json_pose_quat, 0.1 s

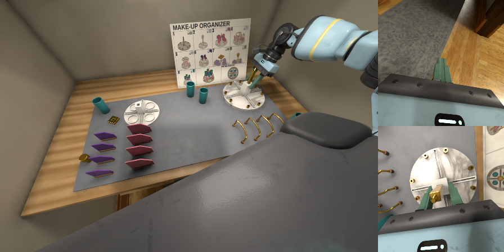R 529 -523 891, 6 34 -94, 99 -15 1, 35. L -161 267 388, -82 0 -57, 0 100 0, 0. Base. Head -25 56. Camera 181 -30 1290, 51 -24 -83, -42 -91 0
{"right": {"position": [0.529, -0.523, 0.891], "rotation": [0.113, -0.745, -0.643, -0.136], "gripper": 0.035}, "left": {"position": [-0.161, 0.267, 0.388], "rotation": [0.463, -0.003, -0.886, 0.000], "gripper": 0.000}, "base": [0.000, 0.000, 0.000], "head": [-0.437, 0.977]}

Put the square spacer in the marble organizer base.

{"right": {"gripper": 0.047}}
